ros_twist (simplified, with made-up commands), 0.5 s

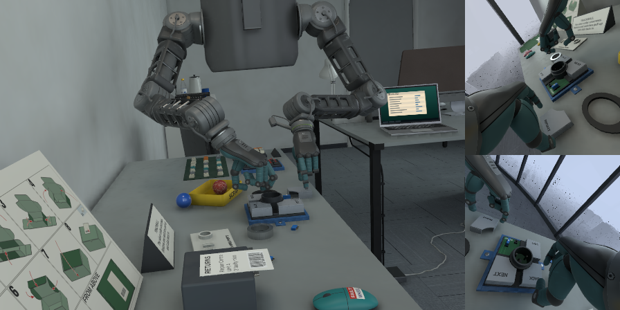R 607 -80 73, 0 0 -100, 39 92 0, 18, tips 17 24 106, 17 70 108, 6 44 74, -10 40 66. L 449 76 46, 0 1 -100, -100 4 0, 43, tips 15 -7 124, 15 -86 125, 6 -44 74, -10 -41 66. Base. Camera 1637 -175 391, -98 5 -21, 6 99 -8

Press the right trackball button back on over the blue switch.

right_twist: {linear: {x: 0.000, y: 0.000, z: 0.000}, angular: {x: 0.00, y: 0.00, z: 0.00}}
right_gripper: {position: 0.018}
right_thumb: {thumb_x: 0.000, thumb_y: 0.000, thumb_z: 0.000}
right_index: {index_x: 0.000, index_y: 0.000, index_z: 0.000}
right_middle: {middle_x: 0.000, middle_y: 0.000, middle_z: 0.000}
right_ring: {ring_x: 0.000, ring_y: 0.000, ring_z: 0.000}
left_twist: {linear: {x: 0.002, y: 0.002, z: -0.039}, angular: {x: 0.00, y: 0.00, z: 0.06}}
left_gripper: {position: 0.043}
left_thumb: {thumb_x: 0.000, thumb_y: 0.000, thumb_z: 0.000}
left_index: {index_x: 0.000, index_y: 0.000, index_z: 0.000}
left_middle: {middle_x: 0.000, middle_y: 0.000, middle_z: 0.000}
left_ring: {ring_x: 0.000, ring_y: 0.000, ring_z: 0.000}
cmd_vel: {linear: {x: 0.000, y: 0.000}, angular: {z: 0.000}}
